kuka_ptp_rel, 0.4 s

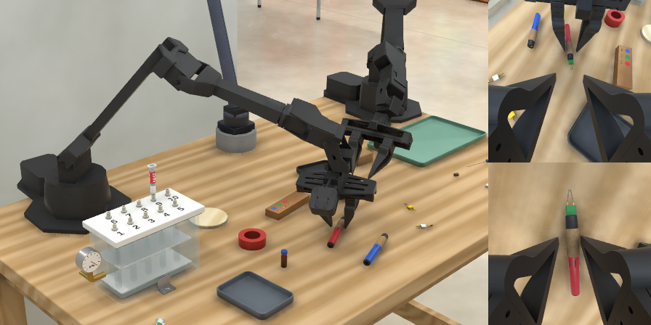R joints 37 41 69 12 67 93, 461 -114 16, -7 19 -98, 86 50 4, 27. L joints 48 28 91 44 22 127, 420 -6 82, 26 -68 -69, -92 -40 4, 34. Camera 1436 -1163 793, -70 58 -41, 64 77 0

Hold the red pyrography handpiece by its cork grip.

R: PTP_REL {A1 -0.01, A2 0.00, A3 0.09, A4 0.00, A5 -0.18, A6 0.00}
R: GRIP(5.0)
